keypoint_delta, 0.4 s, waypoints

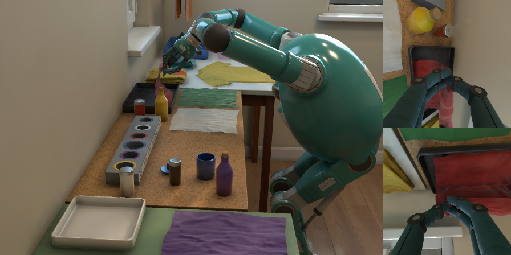R -94 505 2053, -66 75 5, -8 0 -100, 0, tips 0 -4 145, 12 7 146, -12 8 147. L -100 490 1850, -67 74 5, -74 -67 5, 0, tips 0 5 146, 12 -1 146, -12 -6 147. Base. Camera 663, 0 37 93, 100 0 0

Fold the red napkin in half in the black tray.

R477521502500500500500500500t500512494i500492496m500488495 L476523502499499499499499499t500486493i500508497m500511495 B500500500
